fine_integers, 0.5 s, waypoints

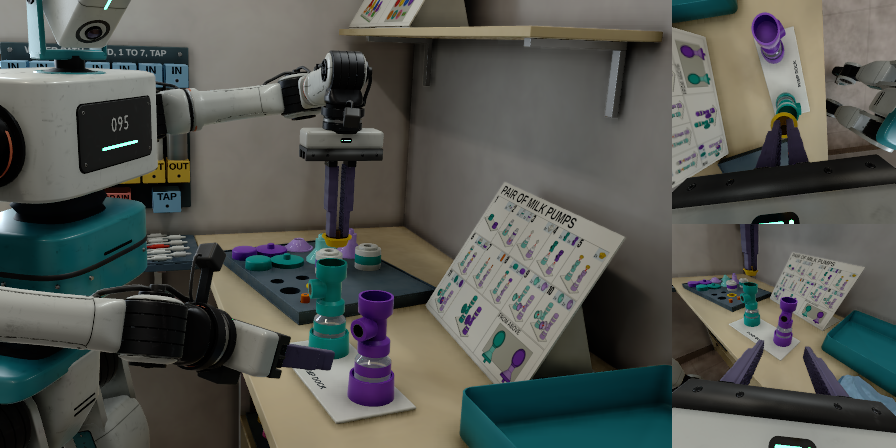R 477 -156 149, 31 86 -41, 94 -34 0, 73. L 446 168 225, -1 0 -100, -85 -52 1, 11. Base. Camera 714 -959 529, -23 94 -25, 97 24 3
47651,-15586,14909,-18136,-12709,-11702,7330,44582,16792,22543,27335,-15378,-164,1059,0,0,0

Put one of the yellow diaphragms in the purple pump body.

47647,-15603,14934,-18127,-12710,-11706,7330,53443,3560,23386,21937,-22472,3,823,1,1,0
